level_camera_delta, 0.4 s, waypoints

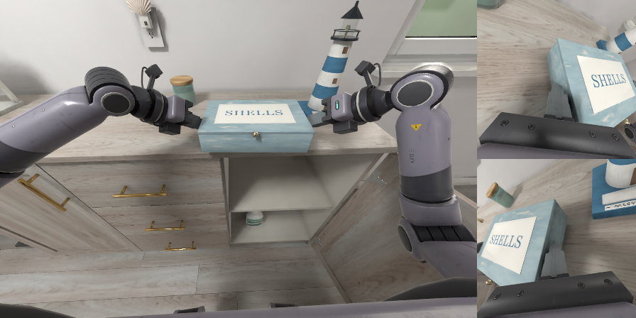R 188 226 385, -48 64 59, 87 37 31, 0. L -104 234 391, 53 64 56, 85 -38 -36, 0. Camera 1147, 0 68 73, 100 0 0

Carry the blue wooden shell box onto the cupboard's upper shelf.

R518503415500484509500 L542500403500518477500
